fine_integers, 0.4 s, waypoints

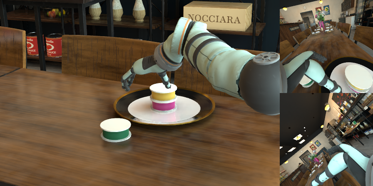R 411 -383 1073, 73 68 8, 68 -73 11, 81, tips 13 -10 103, 18 89 104, 3 90 105. L 732 -37 853, 15 -52 -84, -96 -27 0, 81, tips 13 9 104, 18 -86 105, 3 -87 105. Camera 342 936 1225, 36 -86 -35, -92 -38 -3
41127,-38285,107301,-16894,-7765,-19141,8060,1259,-1032,10331,1784,8897,10429,338,8961,10529,73176,-3749,85301,21740,-16425,6489,8060,1316,874,10370,1783,-8572,10539,345,-8729,10532

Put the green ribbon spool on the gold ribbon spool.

41121,-38317,107308,-16893,-7767,-19154,8060,1258,-1031,10331,1785,8896,10429,337,8961,10529,75203,10265,82642,23327,-14655,6891,8060,1317,884,10367,1793,-8716,10531,352,-8788,10519
